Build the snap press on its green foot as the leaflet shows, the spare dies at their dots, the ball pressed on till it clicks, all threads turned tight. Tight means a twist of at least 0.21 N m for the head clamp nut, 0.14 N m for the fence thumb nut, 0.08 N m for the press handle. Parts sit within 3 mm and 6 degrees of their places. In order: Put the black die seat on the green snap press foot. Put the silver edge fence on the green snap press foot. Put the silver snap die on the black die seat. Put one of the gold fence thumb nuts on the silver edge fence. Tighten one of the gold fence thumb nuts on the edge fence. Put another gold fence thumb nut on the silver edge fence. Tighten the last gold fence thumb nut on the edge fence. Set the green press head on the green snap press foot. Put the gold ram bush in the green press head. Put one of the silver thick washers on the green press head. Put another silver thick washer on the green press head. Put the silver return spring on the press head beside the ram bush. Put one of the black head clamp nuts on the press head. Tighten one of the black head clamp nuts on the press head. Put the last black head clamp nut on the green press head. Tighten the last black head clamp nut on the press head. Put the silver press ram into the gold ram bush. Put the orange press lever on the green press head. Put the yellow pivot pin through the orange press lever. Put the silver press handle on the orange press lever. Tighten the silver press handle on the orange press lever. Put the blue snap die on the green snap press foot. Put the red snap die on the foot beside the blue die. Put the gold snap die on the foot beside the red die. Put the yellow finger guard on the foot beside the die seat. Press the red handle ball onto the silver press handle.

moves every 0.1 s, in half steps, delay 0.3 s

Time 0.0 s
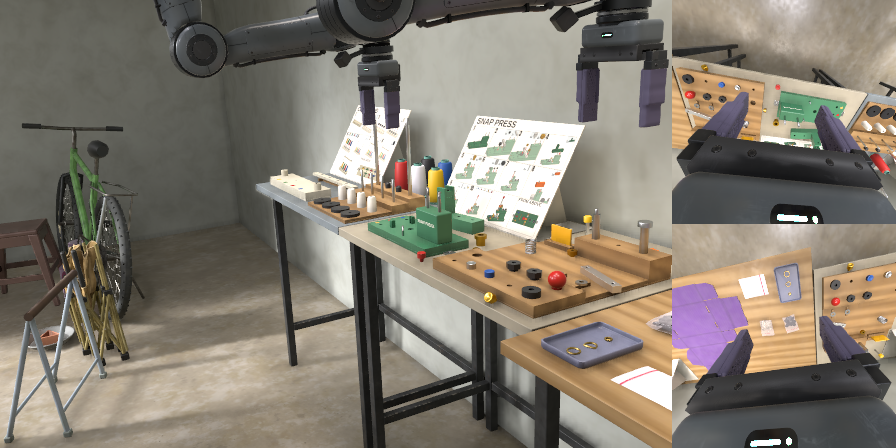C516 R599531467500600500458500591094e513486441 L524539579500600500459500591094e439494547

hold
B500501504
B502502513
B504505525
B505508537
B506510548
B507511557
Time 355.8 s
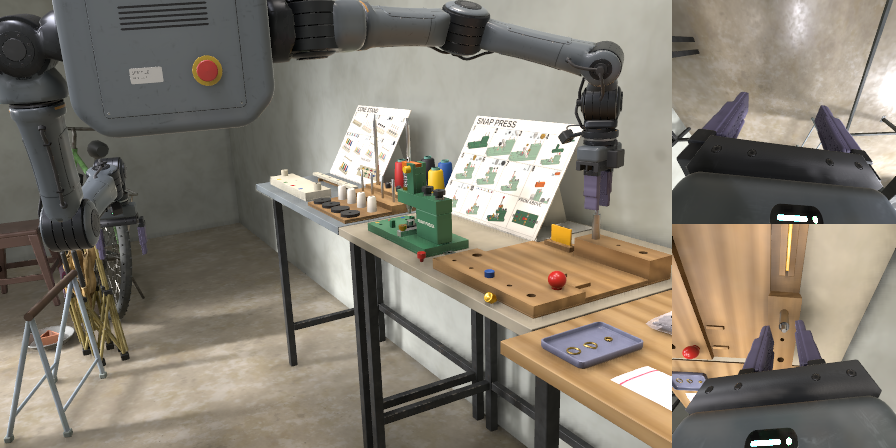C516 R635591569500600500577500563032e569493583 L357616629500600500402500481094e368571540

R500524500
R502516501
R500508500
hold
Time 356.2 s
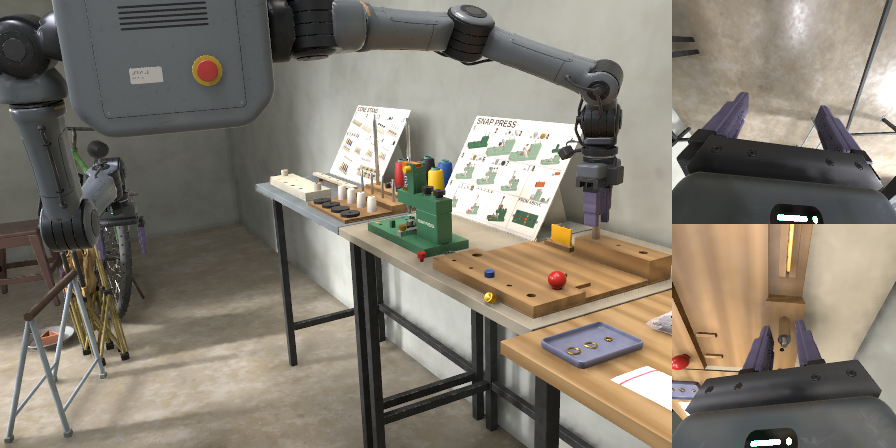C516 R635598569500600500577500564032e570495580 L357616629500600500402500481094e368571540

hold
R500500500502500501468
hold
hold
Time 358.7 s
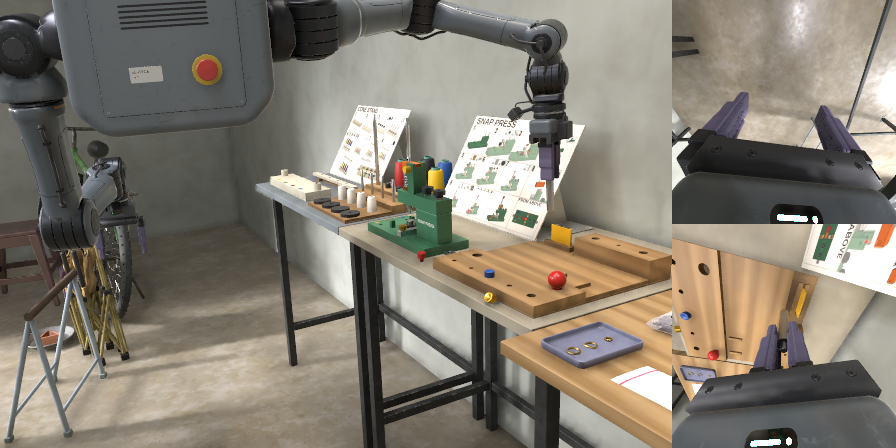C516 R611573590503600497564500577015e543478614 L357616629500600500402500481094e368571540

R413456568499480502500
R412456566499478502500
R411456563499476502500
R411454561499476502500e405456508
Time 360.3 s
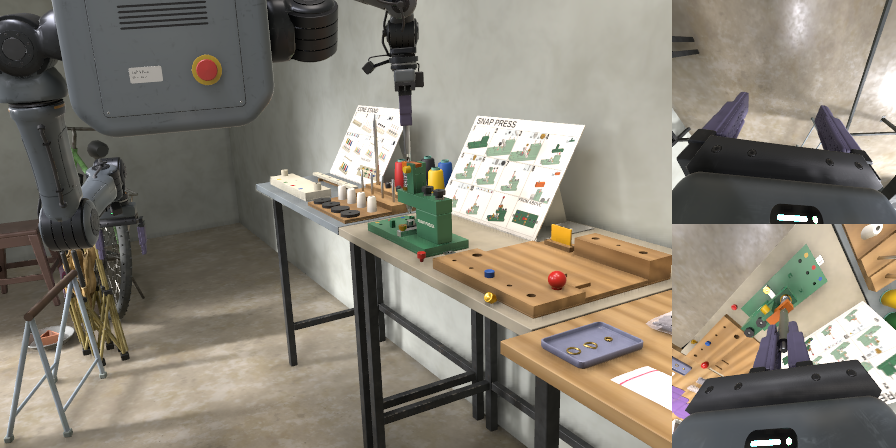C516 R542546635500600500508501600015e475450621 L357616629500600500402500481094e368571540

hold
hold
hold
R503500499
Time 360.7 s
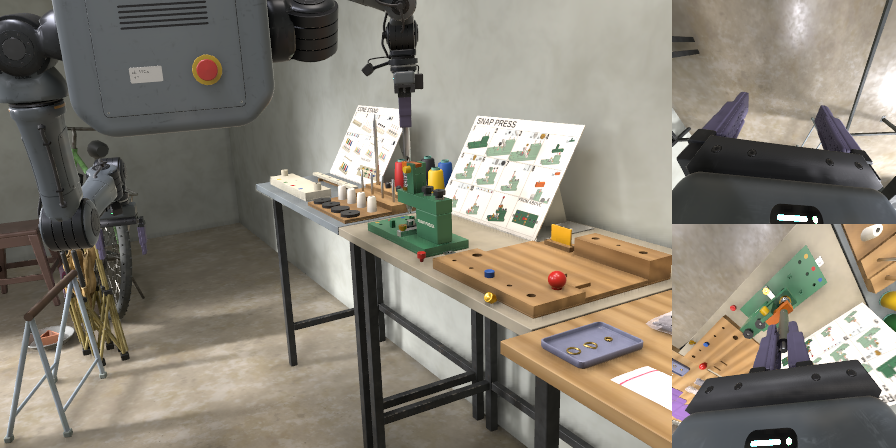C516 R542547635500600500508500600015e475451621 L357616629500600500402500481094e368571540

R504504500500502500500
R504508500
R503510499
R503508499
R500508500
R500506500
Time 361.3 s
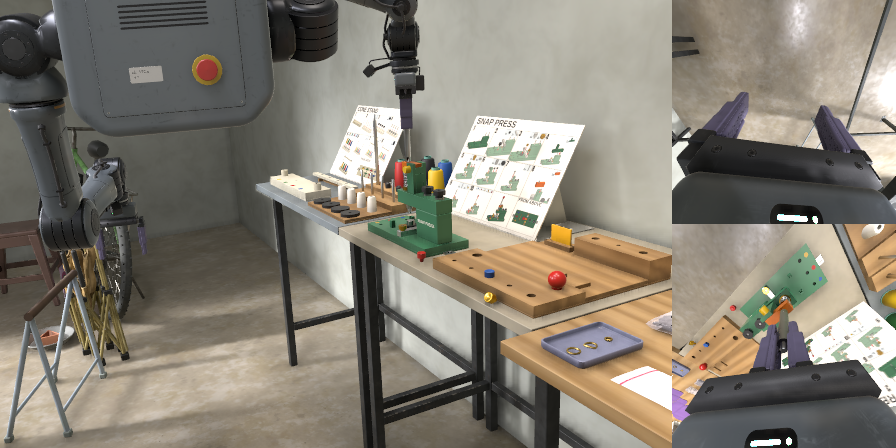C516 R543548634500600500509500600015e476452622 L357616629500600500402500481094e368571540

hold
R500500500
hold
hold
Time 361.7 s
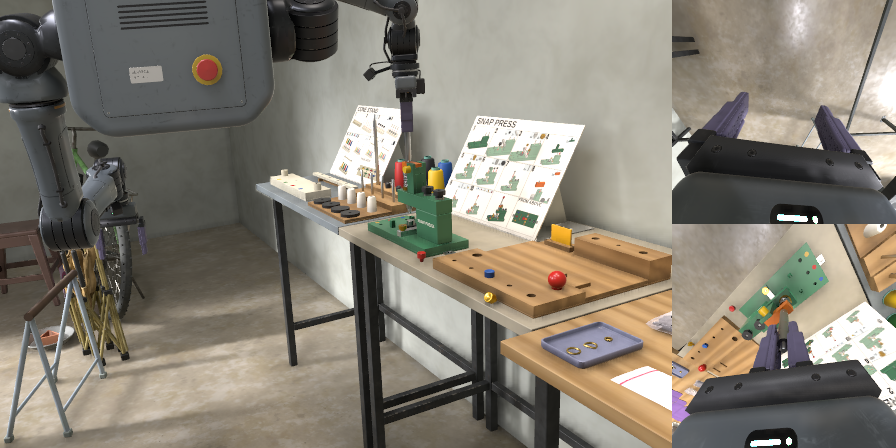C516 R543549634499600500509500600015e476453622 L357616629500600500402500481094e368571540

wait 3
R500500500500524500500
R500500500500550500500
R500500500500572500500
R500500500501590498500
R500500500501598498500e508476488
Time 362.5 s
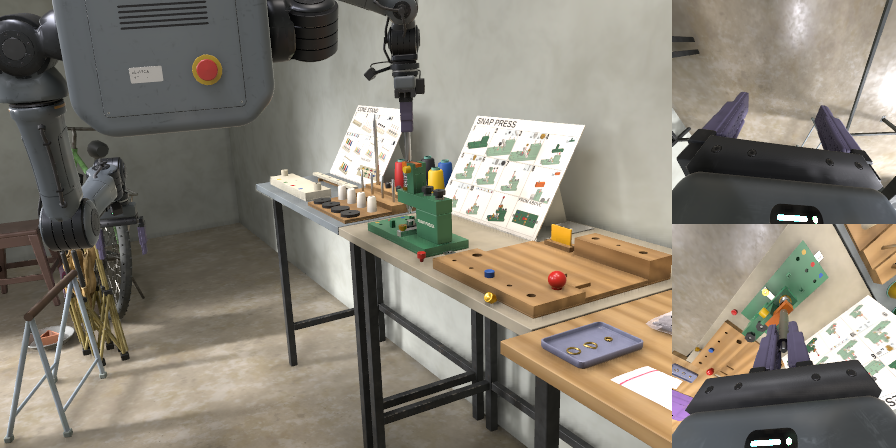C516 R543549634499600500527501596015e476452622 L357616629500600500402500481094e368571540

R500500500500600500500
R500500500500600500500
R500500500500598500500
R500500500500598500500e512476488
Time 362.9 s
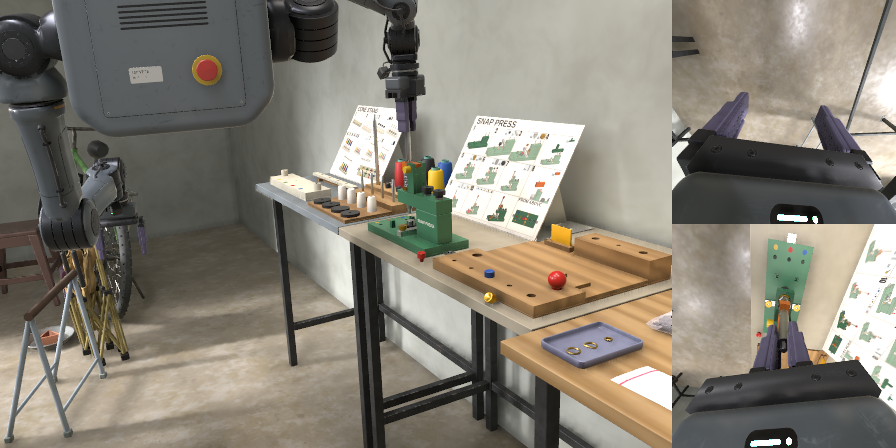C516 R543549634500600500585500553015e478447620 L357616629500600500402500481094e368571540

R500500500500600500500
R500500500500600500500
R500500500500600500500
R498500499500598500500e515474485
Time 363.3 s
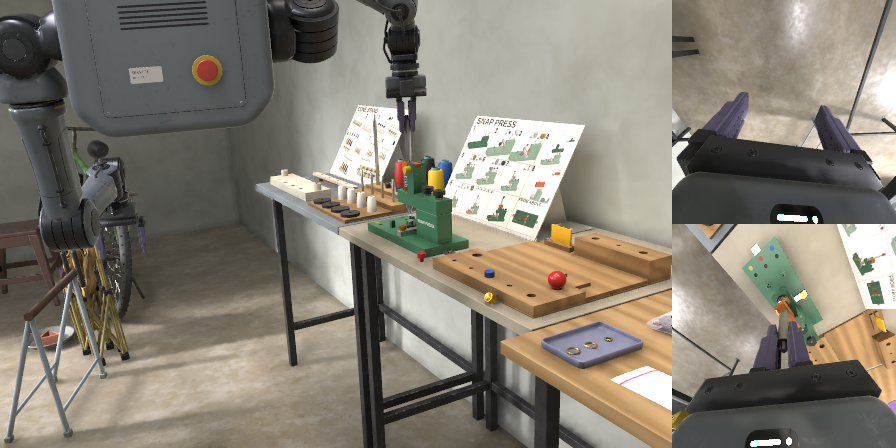C516 R543549635500600500598500480015e480442617 L357616629500600500402500481094e368571540

R498500499500598500500
R500500500499600502500
R500500500499600502500
R498500499500598500500
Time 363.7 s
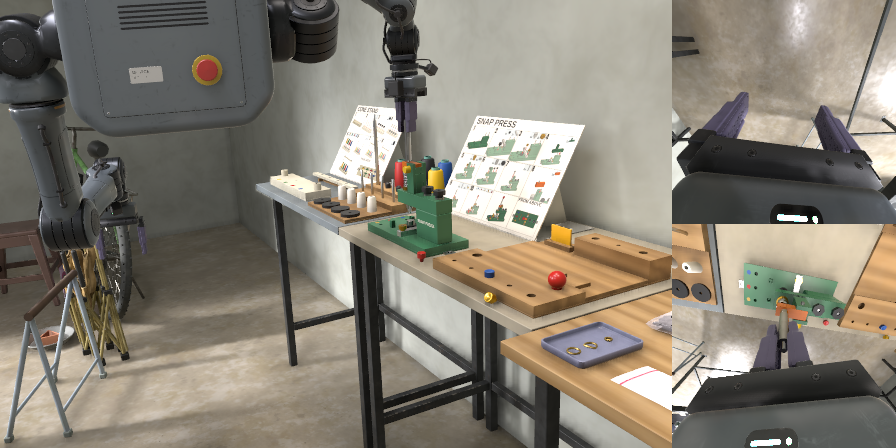C516 R543549635501600500556500417015e483438615 L357616629500600500402500481094e368571540

R498500499500600500500e519476482
R498500499502600501500
R501500498501600503500
R500500500501600503500
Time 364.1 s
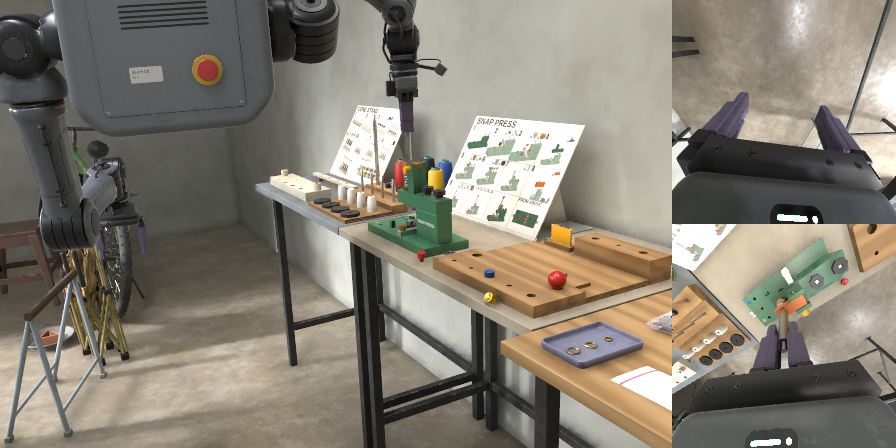C516 R543550635501600500483500402015e486433612 L357616629500600500402500481094e368571540

R500500500500598500500
R498500499500598500500e523480482
R498500499502596501500
R500500500502580501500
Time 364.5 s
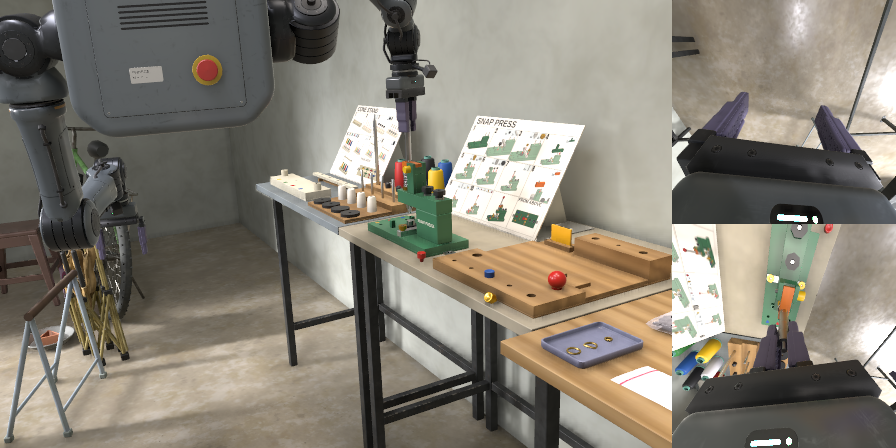C516 R543549634501600500419500441015e490429608 L357616629500600500402500481094e368571540

R500500500500560500511
R500500500500534500500
R500500500
hold
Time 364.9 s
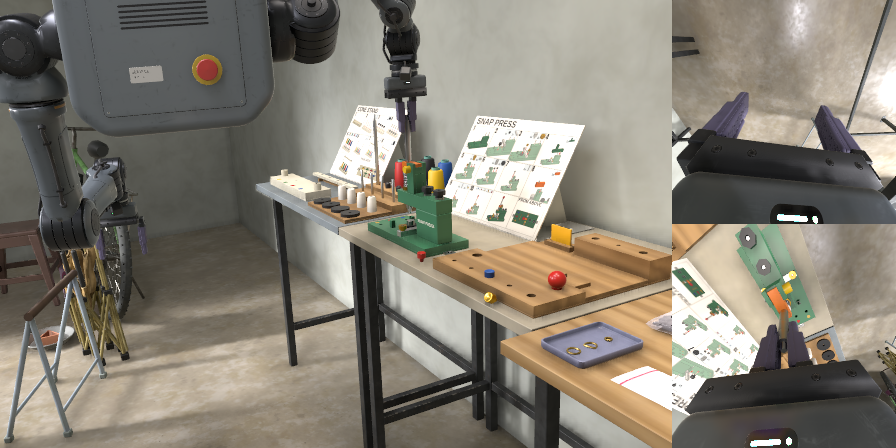C516 R543550634501600500400501499015e495426605 L357616629500600500402500481094e368571540

R500500500502494501500
R500500500500474500500
R500500500500450500500
R500500500500424500500
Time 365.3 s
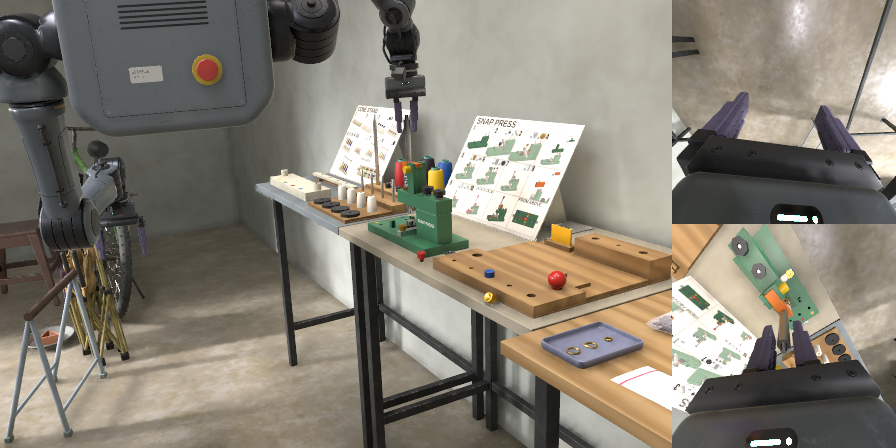C516 R543550634500600500400500502026e495426605 L357616629500600500402500481094e368571540

R500502500500404500500
R500502500500398500500e482516516
R499500502500396500500
R500500500500396500500
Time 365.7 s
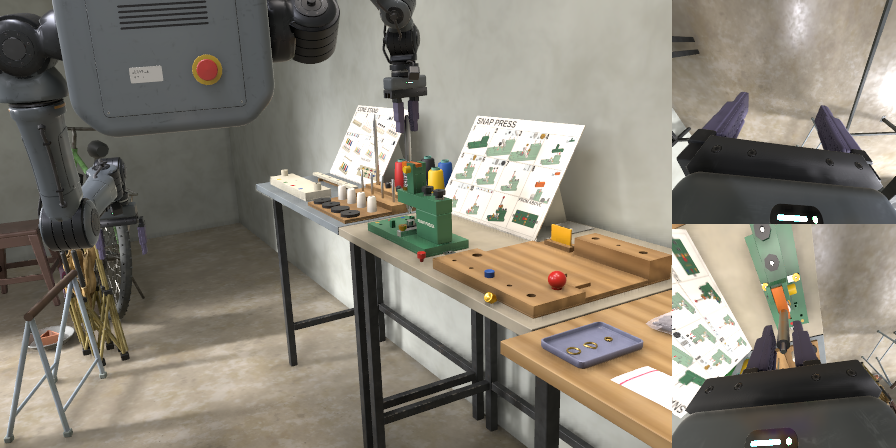C516 R543550634500600500414500449026e491429608 L357616629500600500402500481094e368571540

R500500500500396500500
R500500500500396500500
R500502500500396500500e484518512
R500500500500396500500
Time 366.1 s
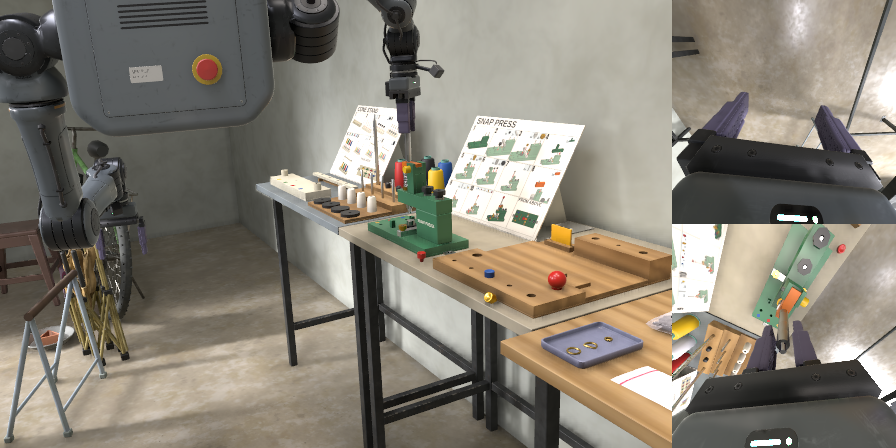C516 R543550634500600500477500403026e487433612 L357616629500600500402500481094e368571540

R502500501500396500500
R500502500500396500500
R500500500500396500500e485520513
R500500500500396500500
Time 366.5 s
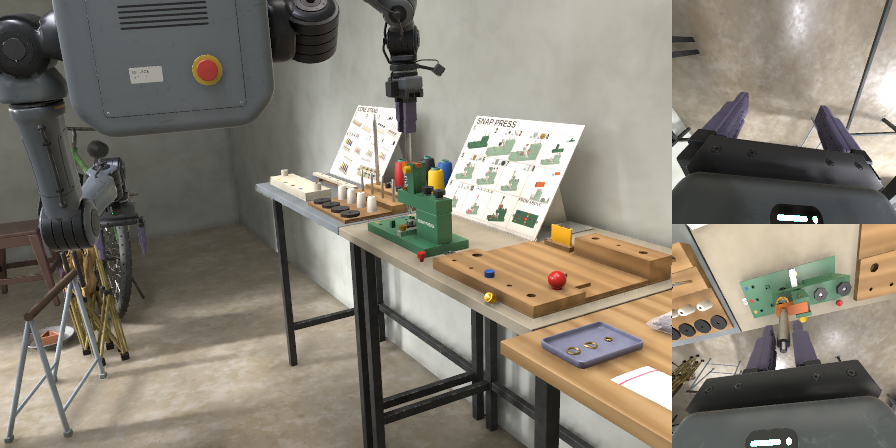C516 R543550634500600500555500416026e483438615 L357616629500600500402500481094e368571540

R500502500500396500500
R500502500500396500500e487520510
R500500500500394500500
R500500500500394500500
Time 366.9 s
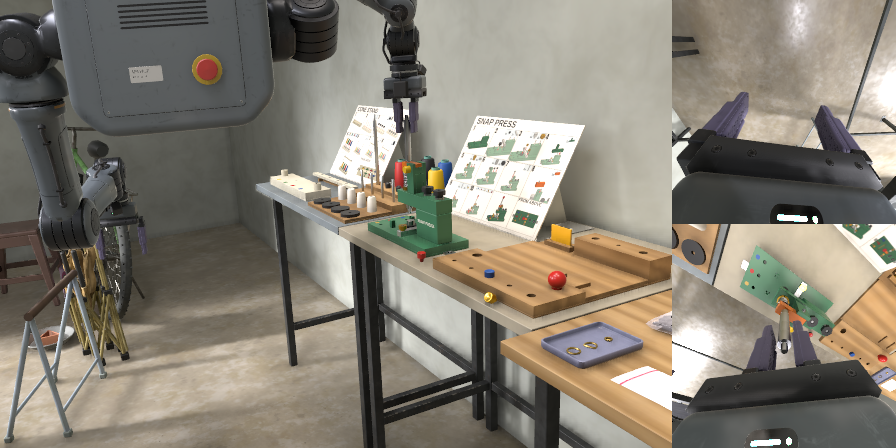C516 R543550634500600500598500482026e479443618 L357616629500600500402500481094e368571540

R500500500500396500500
R500500500500396500500e494518508
R502500501500396500500
R500502500500396500500
